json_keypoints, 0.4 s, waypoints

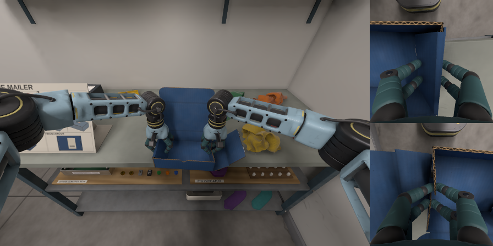R 511 -112 871, 0 0 -100, -2 100 0, 0, tips 19 0 128, 19 14 130, -19 4 128, -19 -10 130. L 525 103 860, 0 -2 -100, 6 100 -2, 33, tips 19 23 130, 19 -26 130, -19 -26 130, -19 22 130. Base. Camera 138 -1 1330, 76 0 -65, 0 -100 0
{"right": {"points": [511.2, -111.8, 991.4, 511.4, -122.0, 871.5, 511.0, -102.0, 871.4], "thumb": [18.7, -0.4, 127.5], "index": [18.6, 13.5, 129.8], "middle": [-18.6, 4.2, 127.8], "ring": [-18.6, -9.9, 129.7]}, "left": {"points": [525.0, 105.2, 980.3, 526.6, 129.7, 859.9, 523.3, 77.0, 860.7], "thumb": [18.5, 22.7, 129.7], "index": [18.6, -26.3, 130.0], "middle": [-18.6, -25.5, 129.9], "ring": [-18.6, 22.1, 129.6]}, "base": [0.0, 0.0, 0.000]}

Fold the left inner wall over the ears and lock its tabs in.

{"right": {"points": [511.6, -111.0, 990.8, 511.6, -121.2, 870.8, 511.2, -101.2, 870.8], "thumb": [18.6, 10.0, 121.2], "index": [18.6, 2.9, 126.0], "middle": [-18.6, -7.3, 121.7], "ring": [-18.6, 1.5, 124.9]}, "left": {"points": [525.2, 111.6, 981.0, 526.4, 130.1, 861.0, 524.1, 93.1, 861.0], "thumb": [18.5, 16.2, 128.8], "index": [18.6, -16.2, 128.0], "middle": [-18.6, -15.0, 127.8], "ring": [-18.6, 12.5, 127.5]}, "base": [0.1, -0.1, 0.000]}
